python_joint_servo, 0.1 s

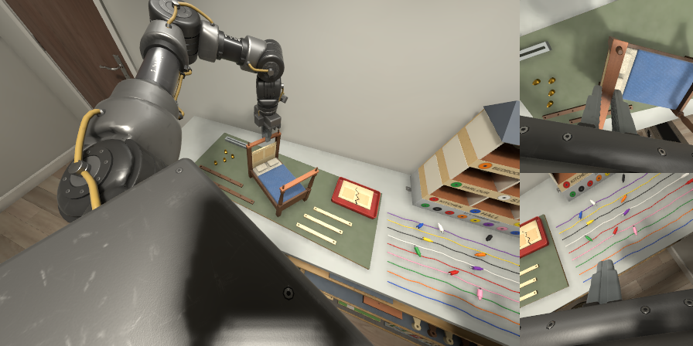R joints 117 55 -126 138 -58 -33 -20, 488 -321 1095, 57 6 -82, 9 -100 -1, 0. L joints 107 53 -124 96 -69 8 -60, 509 440 1024, 0 0 -100, -22 -98 0, 15. Torso joints 844. Base. Head 46 53. Camera 101 53 1532, 42 43 -80, 72 -69 0
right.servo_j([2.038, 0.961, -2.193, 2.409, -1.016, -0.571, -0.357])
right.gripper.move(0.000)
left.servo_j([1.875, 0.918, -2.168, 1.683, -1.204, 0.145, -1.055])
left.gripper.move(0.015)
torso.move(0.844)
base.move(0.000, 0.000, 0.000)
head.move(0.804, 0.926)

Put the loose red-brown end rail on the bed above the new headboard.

right.servo_j([2.038, 0.960, -2.193, 2.408, -1.016, -0.570, -0.357])
left.servo_j([1.873, 0.917, -2.169, 1.682, -1.202, 0.144, -1.063])
left.gripper.move(0.032)
